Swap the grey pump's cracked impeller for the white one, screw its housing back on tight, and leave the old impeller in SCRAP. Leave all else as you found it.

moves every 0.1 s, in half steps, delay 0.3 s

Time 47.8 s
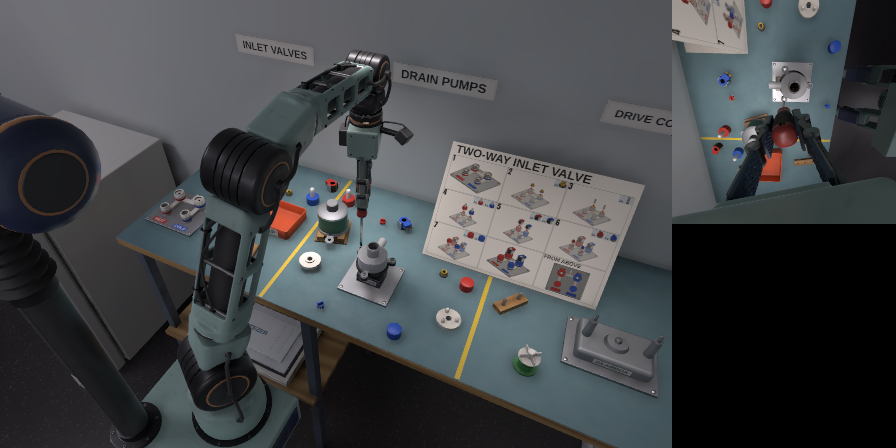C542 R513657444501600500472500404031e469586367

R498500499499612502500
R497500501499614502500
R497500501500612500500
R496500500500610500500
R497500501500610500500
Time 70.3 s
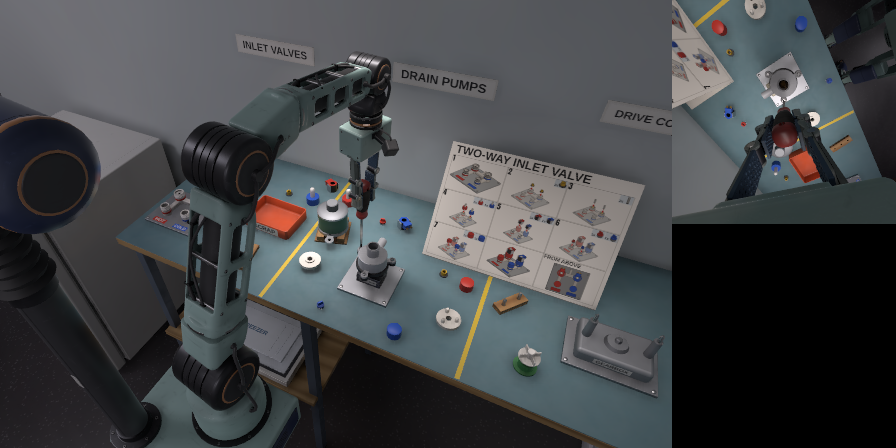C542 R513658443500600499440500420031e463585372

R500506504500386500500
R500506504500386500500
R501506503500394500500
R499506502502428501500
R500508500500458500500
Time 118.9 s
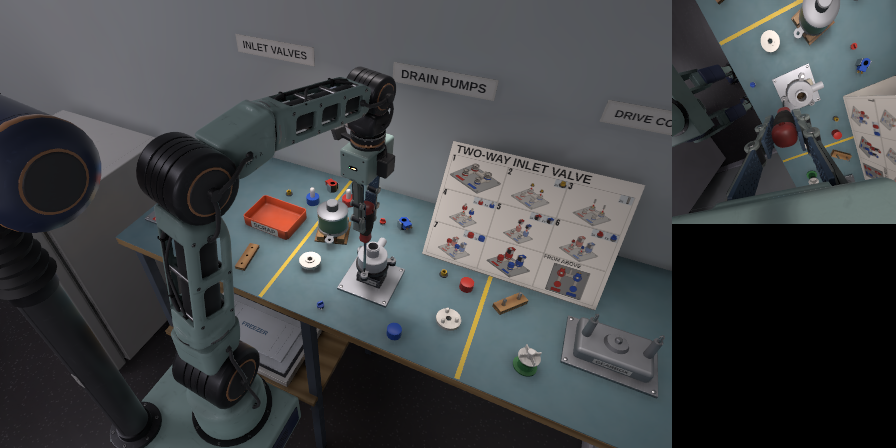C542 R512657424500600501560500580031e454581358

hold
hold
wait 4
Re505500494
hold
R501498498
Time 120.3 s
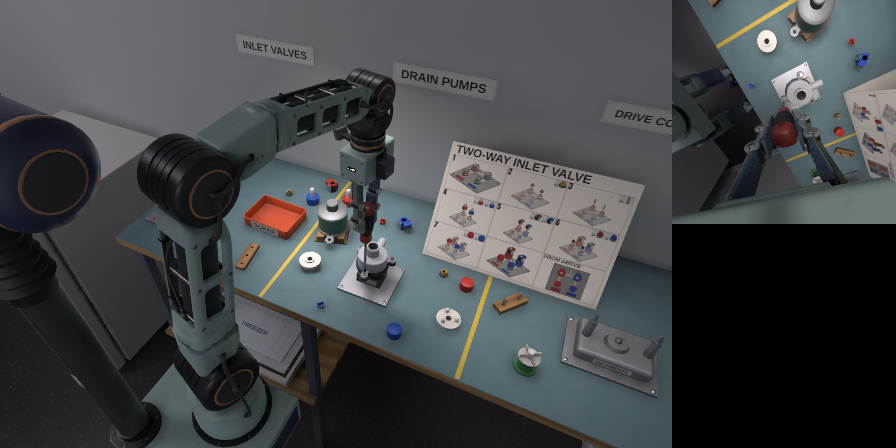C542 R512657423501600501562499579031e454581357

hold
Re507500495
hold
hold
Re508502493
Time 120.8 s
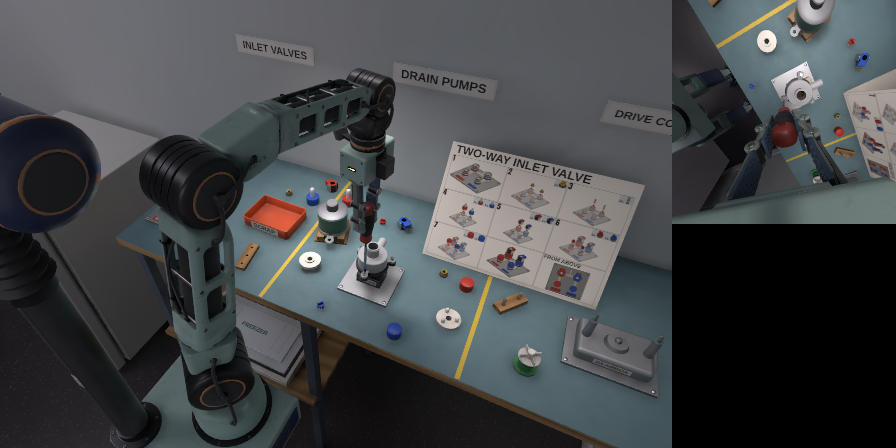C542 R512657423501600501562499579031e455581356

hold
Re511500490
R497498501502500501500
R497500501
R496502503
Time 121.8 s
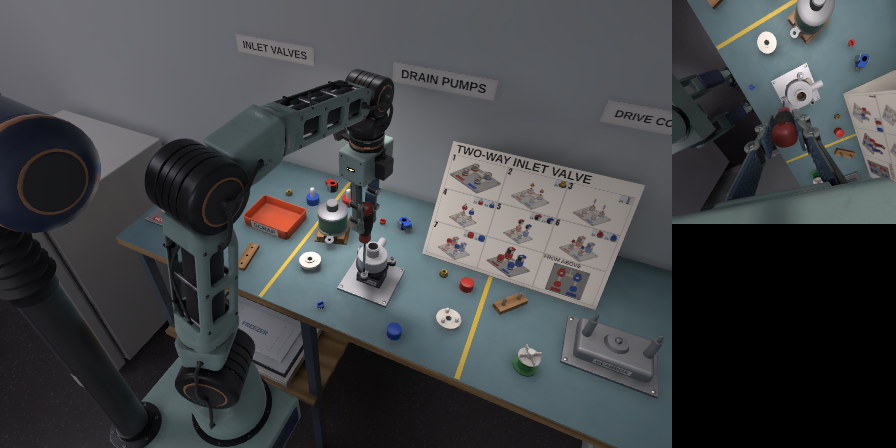C542 R512658424500600501562499578031e458581354

R498504499500436500500
R499502497500412500500
R499502497500398500500
R501502498500394500500
R501502498500396500500
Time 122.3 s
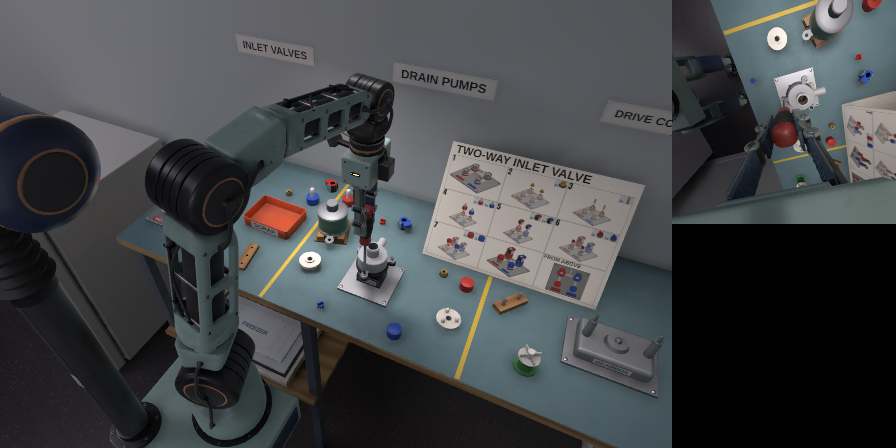C542 R512659423500600501539499592031e458581354

R501502498500396500500e510502494
R501502498500396500500
R504502497500396500500
R503502499500396500500
R503502499500394500500e513502491
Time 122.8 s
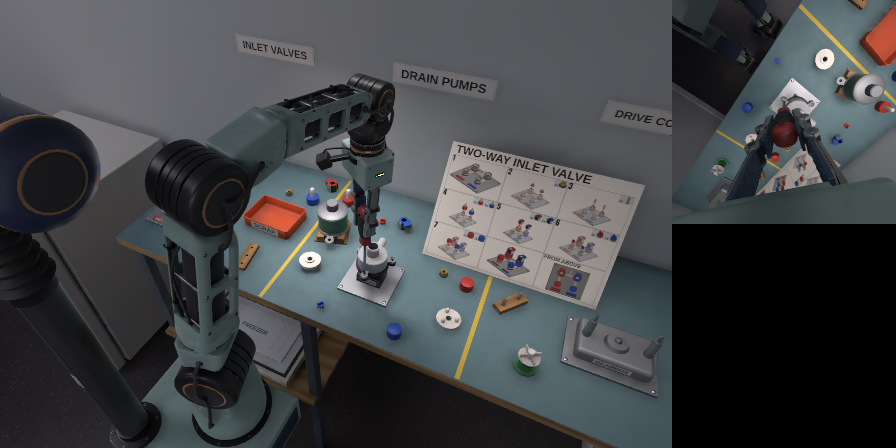C542 R512659423500600500448500585031e459581353

R503502499500394500500
R504502500500394500500
R504502500500394500500e523504484
R504502500500396500500
R502502501502394501500e536508475
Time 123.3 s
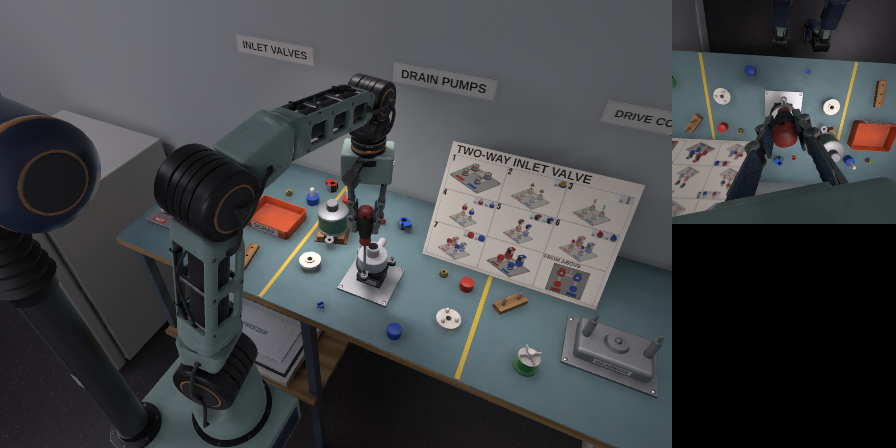C542 R513659422500600499400500506031e461582352

R502500501500394500500
R502500501500396500500
R504500502502396501500
R504500502502396501500
R501500503500396500500
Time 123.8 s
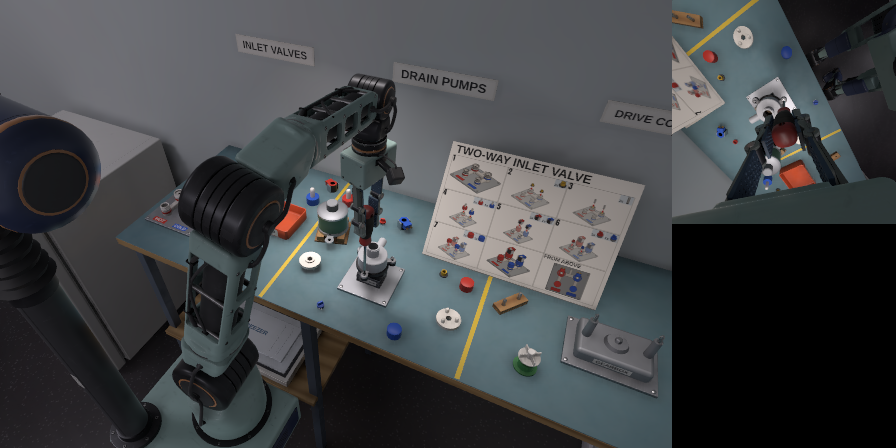C542 R513659422501600499439500421031e470584347

R500500504500394500500
R499500502500398500500
R500500500502414501500e573544482
R500500500502436501500
R502500501499460502500
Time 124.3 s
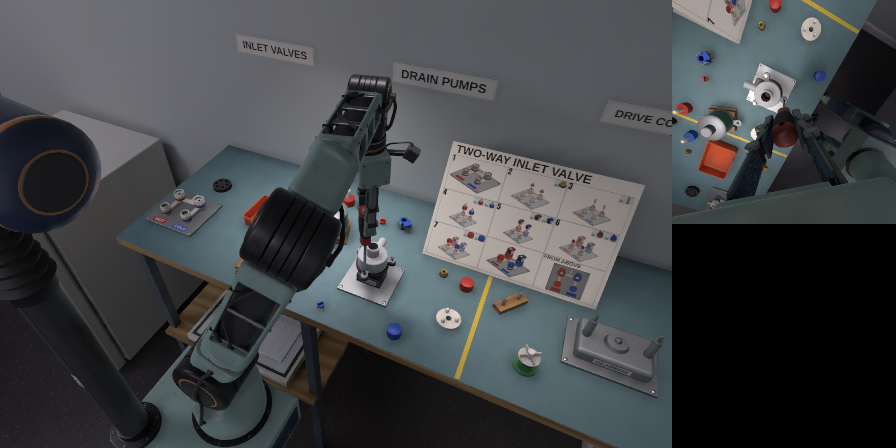C542 R513659423502600499532499405031e487591340

hold
R500500500500498500500
hold
hold
R499496502498506499500
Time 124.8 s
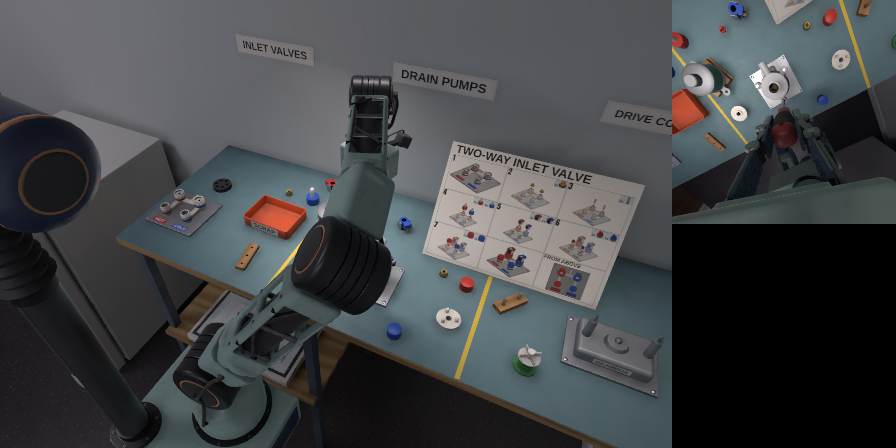C542 R514659424501600500575499433031e499598337

R499490502498514499500
R500490500500528500500
R501496498500544500500
R501498498500570500500
R500498500500594500500
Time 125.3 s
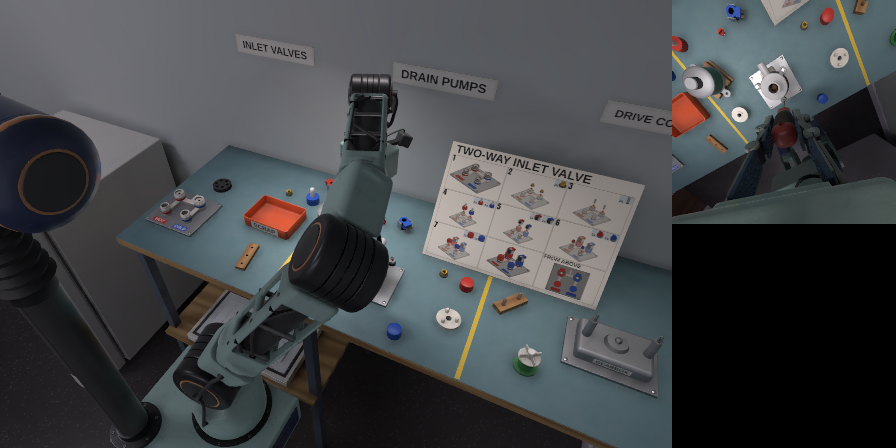C542 R513658424501600500571499430031e498597338

R499498497500608500500
R500500496501610498500
R499500497501610498500
R499500497500608500500
R499500497500608500500
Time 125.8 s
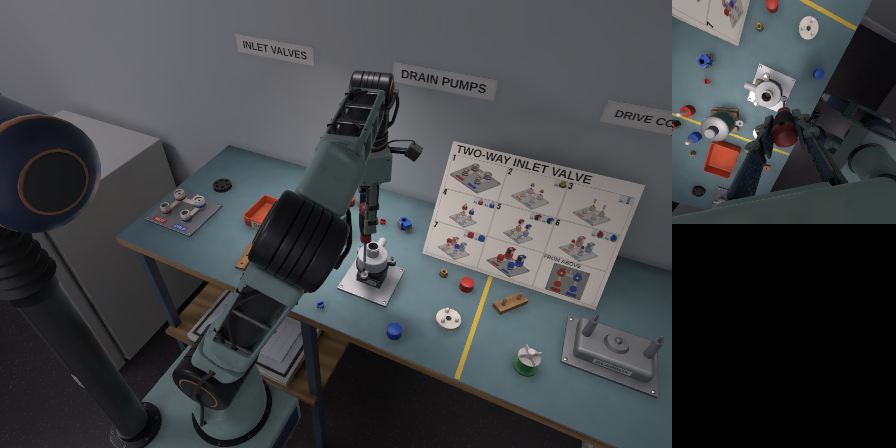C542 R514657423501600499509499400031e485590340

R498498499500610500500
R496498498500610500500
R496500498500610500500
R496500498500610500500
R497500501500612500500
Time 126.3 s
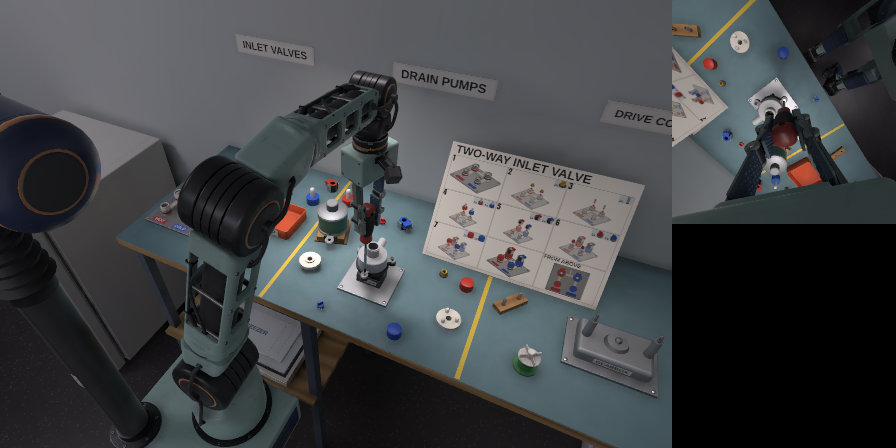C542 R513657422500600499419500441031e467583348

R497500501500610500500
R497500501499612502500
R496498503500610500500
R498500504500610500500
R498500504500610500500
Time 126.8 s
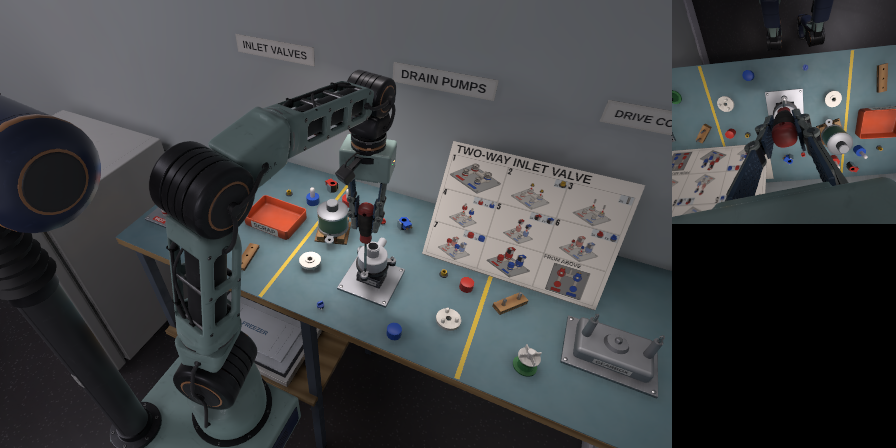C542 R513657422500600500408500540031e459582353

R499500502500610500500
R501498503500610500500
R501500503500612500500e504500497
R501500503500610500500
R502500501500612500500
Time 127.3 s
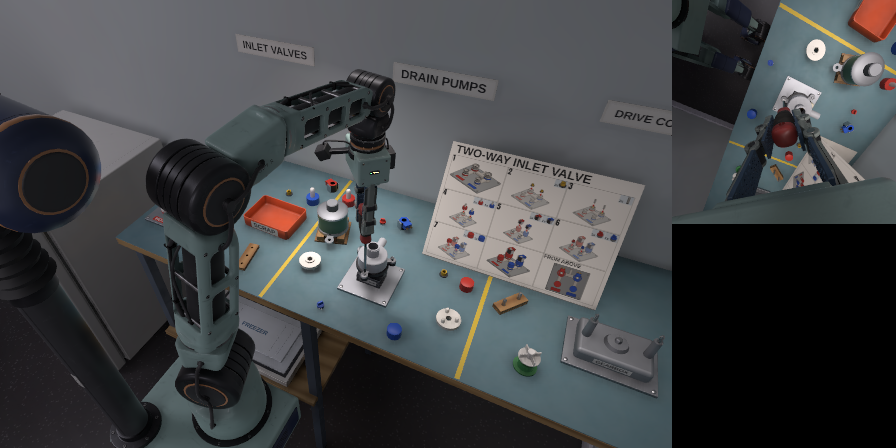C542 R512657423500600500487500599031e458581354

R501498503500610500500
R504500502501612498500
R504500502501612498500
R502500501500612500500
R502498501500610500500
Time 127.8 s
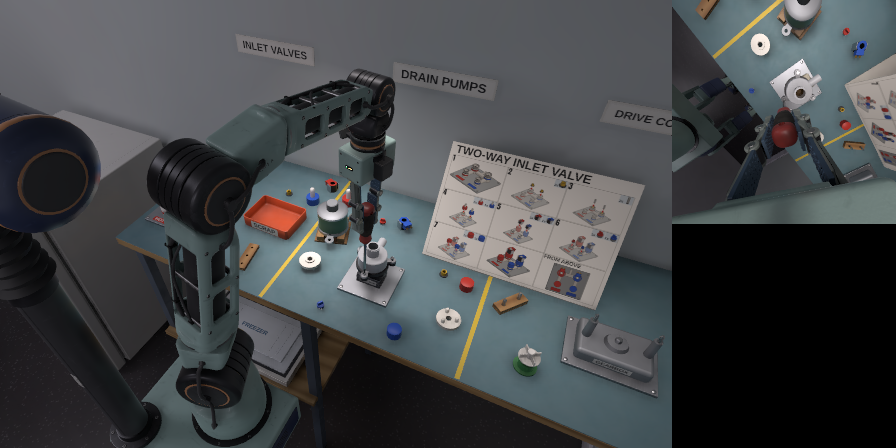C542 R512657424500600500579500562031e458581354

R504500500500608500500
R503500499500582500500
R501500498500540500500
R500498500500512500500
hold
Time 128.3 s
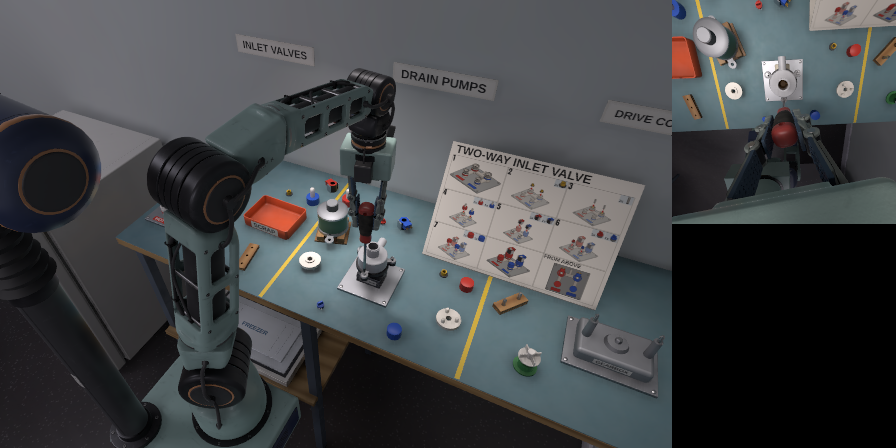C542 R513657424501600500594499465031e458581355

R500500500500500500500
hold
hold
R500498500500482500500
R500498500500460500500
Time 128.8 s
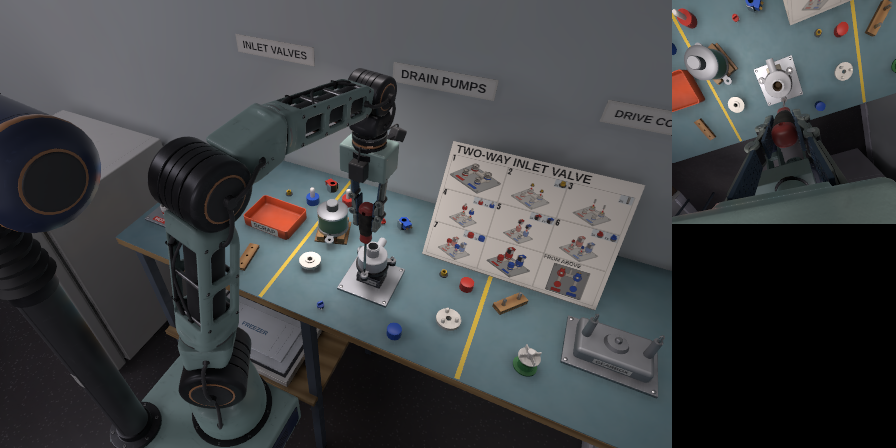C542 R513657424501600500586499448031e458581355

R497498501501436498500
R497498501501418498500
R497498501500410500500
R498500499500410500500
R498500499500410500500
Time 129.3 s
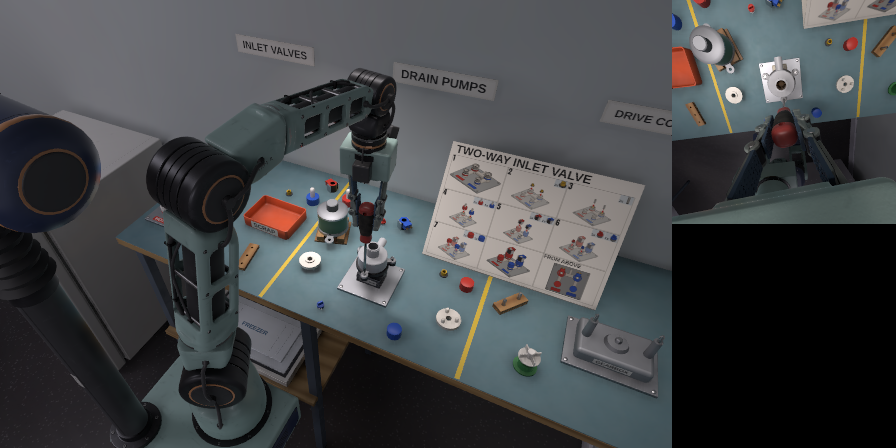C542 R513657424501600500596499473031e457581355

R496500498500414500500
R498500499500428500500
R498500499500446500500
R500498500500472500500
R500500500
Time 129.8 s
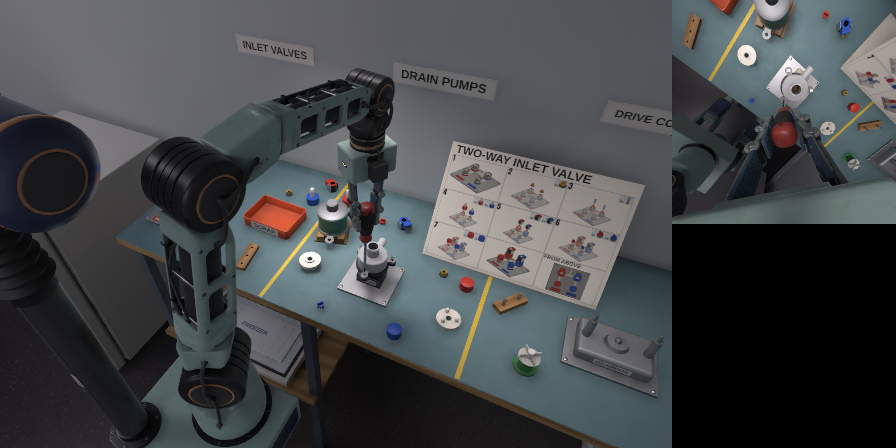C542 R512657424501600501585499553031e456581355

R500500500500498500500
hold
hold
hold
R498502499
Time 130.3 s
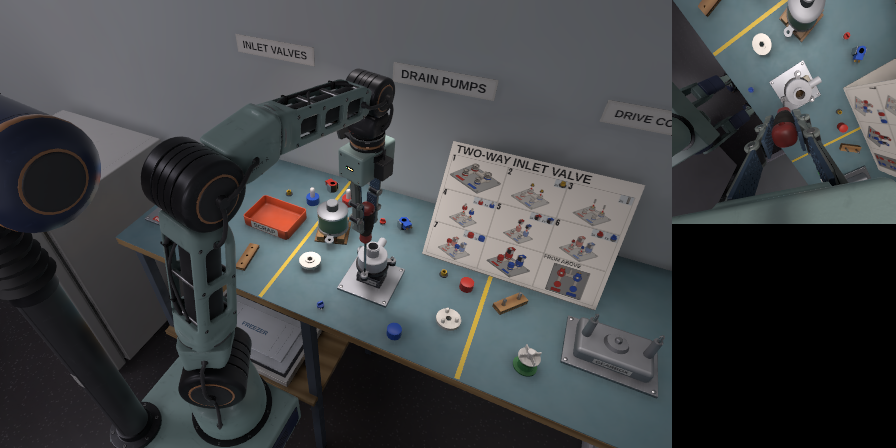C542 R512657424501600501568499573031e456581355

R498504499
R501506498
R501508498
R500510500498496499500
R500506500498478499500
R501504498500454500500
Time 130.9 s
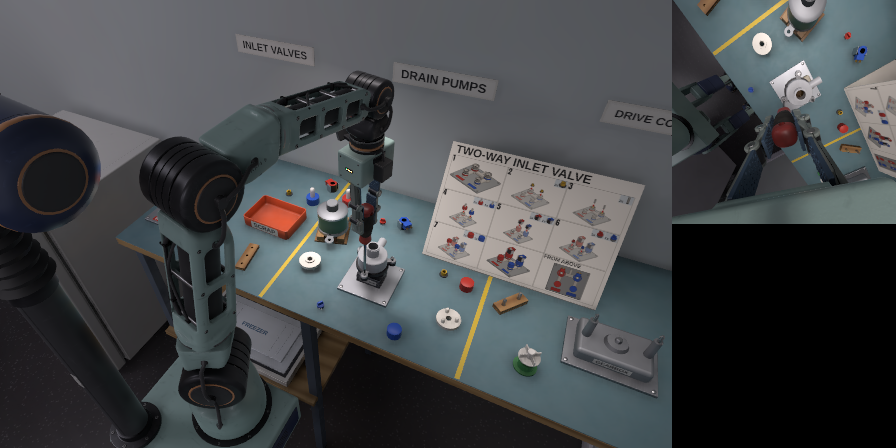C542 R512658423501600501568499573031e456581355

R500504496500424500500
R499504497500402500500
R499504497498394499500
R502504496498390499500
R502504496500390500500
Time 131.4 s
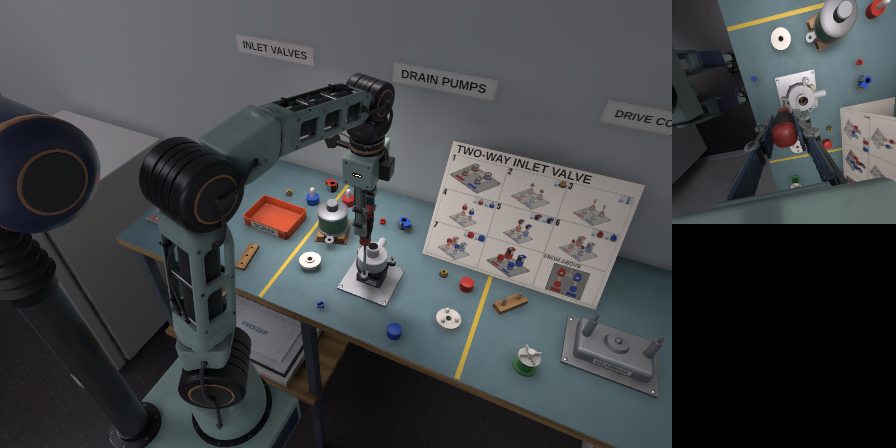C542 R512659423500600501532499595031e456581355

R502504496500390500500
R502504496500388500500
R503504499498388499500
R503504499498390499500
R503504499500390500500
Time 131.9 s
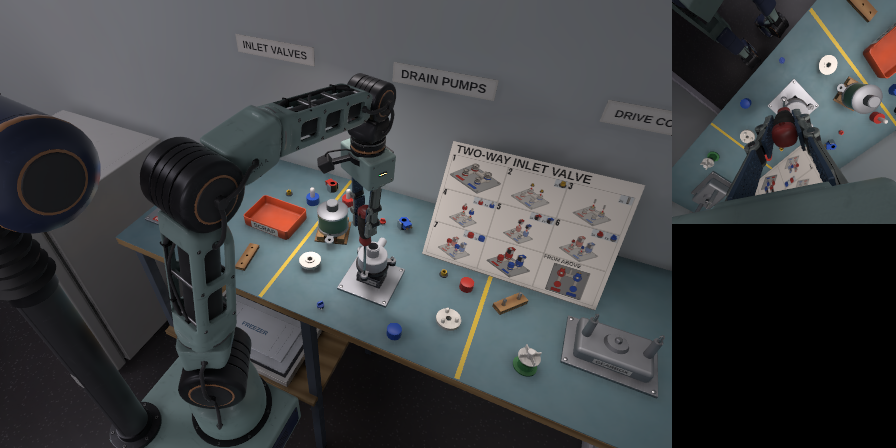C542 R512659422500600501437499578031e456581355

R504504497500388500500
R504504500500388500500
R504504502500388500500
R504504502500392500500
R502504501500390500500
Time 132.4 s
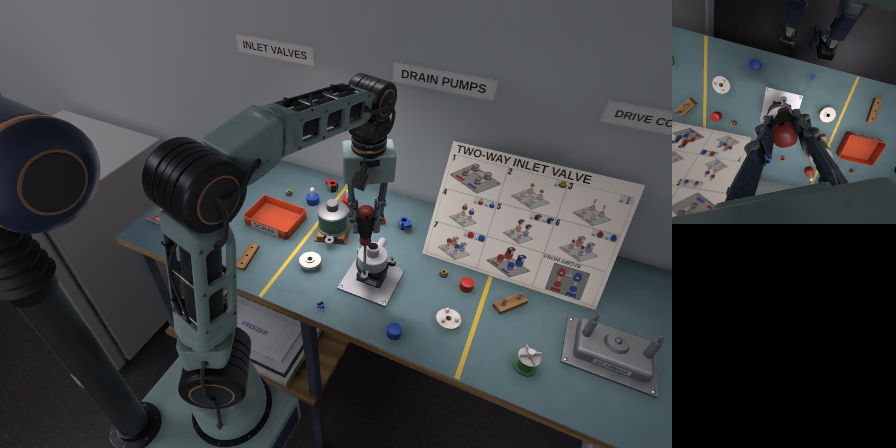C542 R513659422500600500401500486031e457581355

R502504501500388500500
R501504503500390500500e512502494
R501504503500388500500
R501504503499388502500
R499504502500394500500
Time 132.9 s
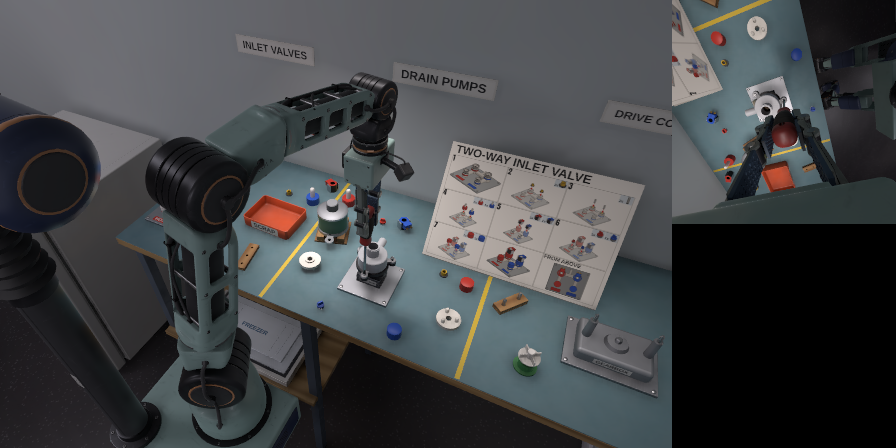C542 R514659422501600499459500409031e458581355

R499504502500412500500
R499504502498436499500
R499504502497466501500
hold
R499504497500498500500
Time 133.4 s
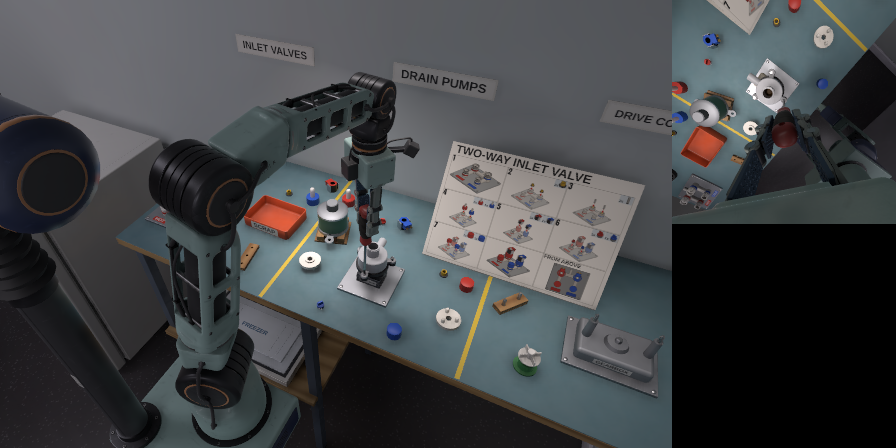C542 R514659423501600500547499412031e459582354

hold
hold
R501496498499508502500
R501490498500518500500
R501488498500532500500
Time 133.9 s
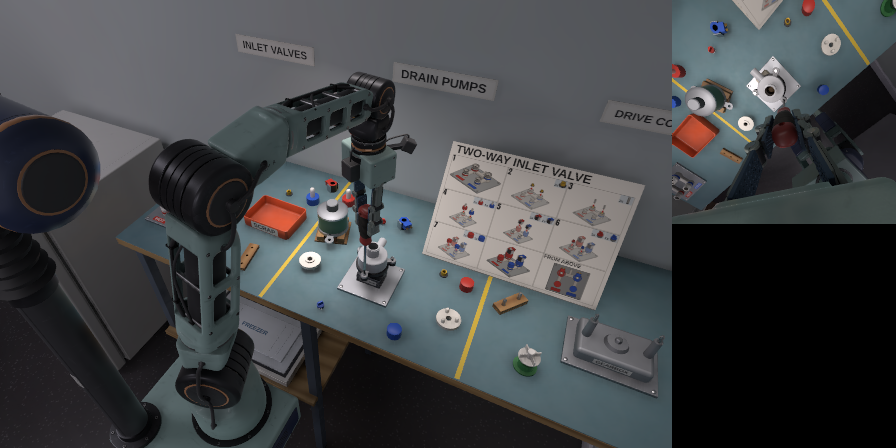C542 R513658423502600500555499416031e459582354

R500494500498548499500
R501500498500572500500
R499500497500592500500
R499498497500602500500
R501500498500602500500
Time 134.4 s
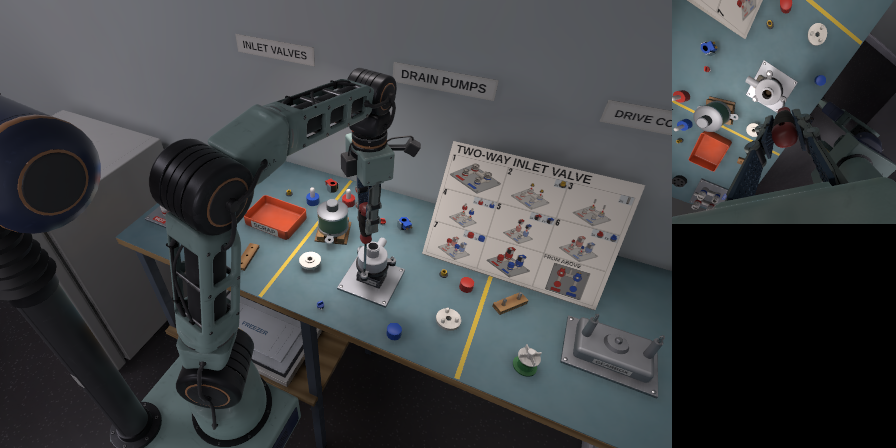C542 R514657423501600499528499404031e459582354

R499500497500604500500
R497500496500602500500
R496500498500604500500
R498500499500604500500
R498498499500604500500
